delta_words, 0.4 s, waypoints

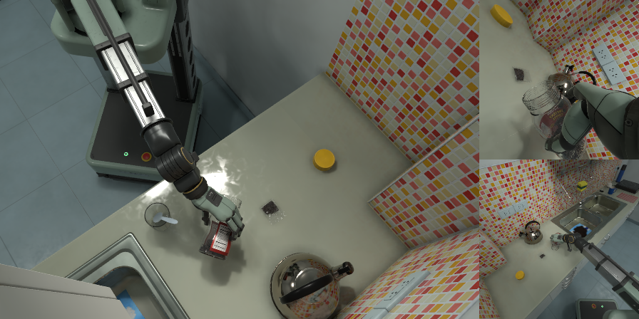R -15 1043 216, 0 90 -45, 93 -16 -32, 68, tips 15 6 124, 21 91 125, 4 88 125, -12 86 121. Camera 2004, 3 93 36, 100 -3 0

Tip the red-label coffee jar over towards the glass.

R right 6 down 18 near 35 tipnear 10 ccw 8 tipleft 11 close 15t502540492i499475498m500489498r500495500
